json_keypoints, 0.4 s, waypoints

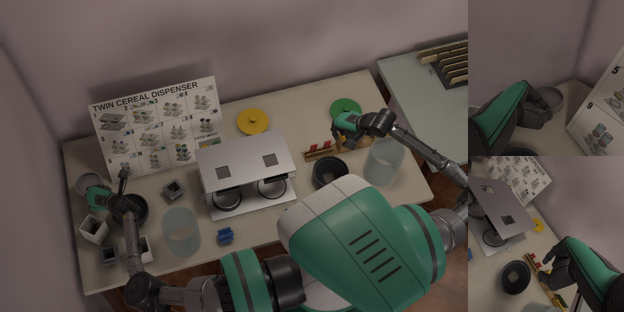R 465 -230 1011, -1 0 -100, 91 42 -1, 7, tips 15 31 124, 15 63 126, 7 44 74, -10 41 66, -22 39 59. L 622 534 824, 65 -6 -76, -26 -95 -15, 0, tips 15 -40 124, 17 -52 125, 6 -44 63, -10 -41 57, -22 -42 52. Base. Camera -319 304 2464, 49 -12 -86, -27 -96 -2
{"right": {"points": [465.9, -229.5, 1130.9, 452.6, -235.5, 1011.0, 476.9, -224.1, 1010.7], "thumb": [15.2, 31.4, 123.8], "index": [15.5, 62.9, 125.7], "middle": [6.6, 43.7, 73.8], "ring": [-10.1, 40.6, 65.6], "little": [-21.7, 38.9, 59.3]}, "left": {"points": [543.9, 541.9, 914.7, 619.5, 524.7, 822.6, 624.8, 543.7, 825.5], "thumb": [15.0, -40.4, 123.7], "index": [16.5, -51.7, 125.5], "middle": [6.4, -44.1, 63.4], "ring": [-9.8, -41.3, 57.0], "little": [-21.8, -41.7, 51.5]}, "base": [0.0, 0.0, 0.000]}

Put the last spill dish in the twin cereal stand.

{"right": {"points": [465.1, -230.5, 1130.9, 451.6, -235.6, 1011.0, 476.6, -224.2, 1010.8], "thumb": [15.2, 31.3, 123.9], "index": [15.6, 63.0, 125.1], "middle": [6.5, 43.7, 73.3], "ring": [-10.1, 40.6, 65.2], "little": [-21.4, 38.9, 59.4]}, "left": {"points": [501.2, 495.5, 970.9, 569.4, 457.6, 879.2, 579.9, 474.4, 882.2], "thumb": [18.3, -63.1, 113.4], "index": [21.9, -27.4, 113.5], "middle": [6.3, -44.8, 62.7], "ring": [-10.3, -43.7, 55.6], "little": [-21.5, -41.9, 50.4]}, "base": [0.5, -0.5, 0.000]}
